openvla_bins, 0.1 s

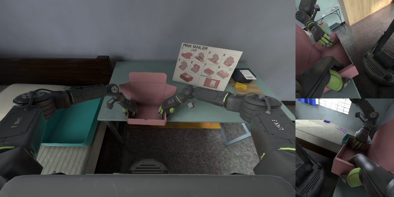R 114 124 692, -13 85 52, -99 -11 -8, 4, tips 16 42 122, 21 61 125, 4 61 125, -13 62 121, -28 61 109. L -115 121 699, -9 76 64, -100 -9 -3, 3, tips 15 -32 123, 21 -50 125, 7 -51 125, -13 -51 122, -28 -50 109. Base. Head 0 53. Camera 1433, 0 -60 -80

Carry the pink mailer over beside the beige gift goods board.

128 128 128 128 128 128 0 128 128 128 128 128 128 128 128 128 128 128 128 128 128 128 128 128 128 128 128 128 0 128 128 128 128 128 128 128 128 128 128 128 128 128 128 128 128 128 128 128 128
